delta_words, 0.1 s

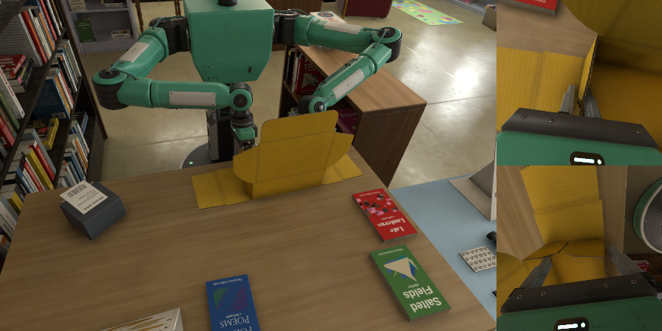R 3 677 772, 7 97 -22, -28 23 93, 110. L 244 732 797, 12 90 -42, -96 -1 -28, 18. Base. Camera 750, 2 67 74, 100 -3 0

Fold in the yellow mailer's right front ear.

R right 0 tipaway 1 L right 2 down 13 near 3 tipnear 1 tipright 1
